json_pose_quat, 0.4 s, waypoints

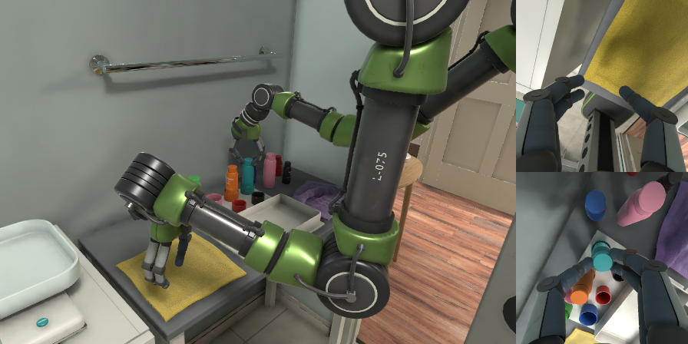R 712 -37 127, 13 -20 -97, -68 -73 6, 21, tips 0 -20 145, 12 18 146, -12 18 147. L 385 377 93, 3 5 -100, 54 -84 -3, 49, tips 0 34 145, 12 -33 146, -12 -33 146. Base. Camera -176 597 581, 72 -55 -41, -59 -81 5
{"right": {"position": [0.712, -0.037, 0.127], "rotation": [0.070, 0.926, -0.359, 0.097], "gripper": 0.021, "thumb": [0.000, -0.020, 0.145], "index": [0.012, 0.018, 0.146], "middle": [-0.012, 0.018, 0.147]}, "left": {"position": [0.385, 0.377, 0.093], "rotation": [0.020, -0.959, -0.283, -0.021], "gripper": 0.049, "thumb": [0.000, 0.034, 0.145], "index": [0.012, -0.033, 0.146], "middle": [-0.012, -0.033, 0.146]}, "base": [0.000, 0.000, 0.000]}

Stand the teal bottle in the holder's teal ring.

{"right": {"gripper": 0.029, "thumb": [0.000, -0.025, 0.146], "index": [0.012, 0.024, 0.147], "middle": [-0.012, 0.022, 0.147]}, "left": {"rotation": [0.023, -0.960, -0.277, -0.024], "thumb": [0.000, 0.033, 0.146]}}
